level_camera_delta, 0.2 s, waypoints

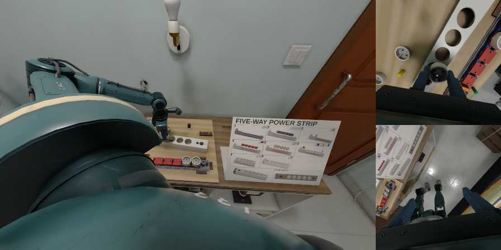R 381 164 4, 0 100 0, 68 0 -73, 110. L -123 502 439, 0 100 0, 12 0 -99, 41. Base. Head 47 45. Camera 601, 0 70 71, 100 0 0

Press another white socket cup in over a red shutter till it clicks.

R500500500 L520510410500509500490 B500500500
